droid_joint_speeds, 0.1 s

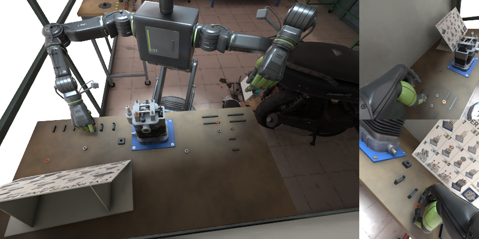R joints 85 61 -96 102 84 -42 8, 515 -226 796, -2 6 -100, 81 58 2, 4, tips 18 32 107, 18 59 108, 6 44 66, -10 40 59, -21 40 53. L joints 94 90 -48 108 107 -93 24, 352 393 1091, -1 -25 -97, -100 9 -2, 17, tips 15 -24 125, 15 -69 125, 6 -43 75, -10 -40 66, -21 -39 60. Torso joints 298. Base. Camera 822 246 1498, -54 -10 -83, -24 97 3

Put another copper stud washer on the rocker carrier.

[0.06, 0.01, 0.05, 0.01, 0.06, -0.09, -0.02, 0.97, -0.004, -0.010, 0.006, -0.005, 0.010, 0.005, 0.000, 0.010, 0.000, 0.001, 0.010, 0.006, 0.000, 0.000, 0.000, 0.00, 0.00, 0.00, 0.00, 0.00, 0.00, 0.00, 0.82, 0.000, 0.000, 0.000, 0.000, 0.000, 0.000, 0.000, 0.000, 0.000, 0.000, 0.000, 0.000, 0.000, 0.000, 0.000, 0.000, 0.000, 0.000, 0.00]
